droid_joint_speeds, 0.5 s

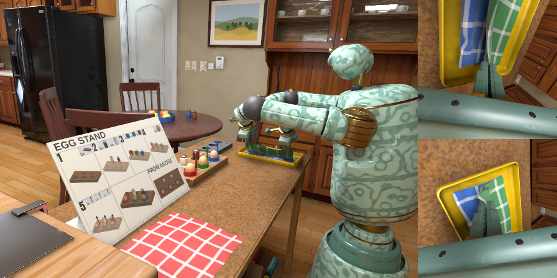R joints 109 8 -105 73 135 -137 115, 581 -137 851, 1 -56 -83, 0 -83 56, 2. L joints 112 8 -105 114 90 -50 126, 382 -138 850, 1 -56 -83, 0 -83 56, 2. Torso joints 193. Base. Camera 110 1163 1252, 46 -84 -28, -87 -49 4

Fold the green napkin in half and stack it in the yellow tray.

[-0.09, -0.13, -0.02, -0.15, -0.08, 0.04, -0.02, 1.00, -0.10, 0.10, -0.07, 0.08, -0.19, 0.04, 0.02, 1.00, 0.000, 0.000, 0.000, 0.000]
